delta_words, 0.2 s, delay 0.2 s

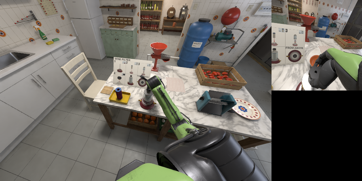R 113 543 529, -26 94 24, 68 0 74, 36, tips 15 21 124, 24 72 125, 6 72 125, -10 42 57. Base. Camera 1566, 0 74 68, 100 0 0

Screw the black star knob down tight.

R left 3 away 2 tipnear 11 ccw 28 tipright 21 open 9t500496500i500505500m500504500r500499501 B500500500
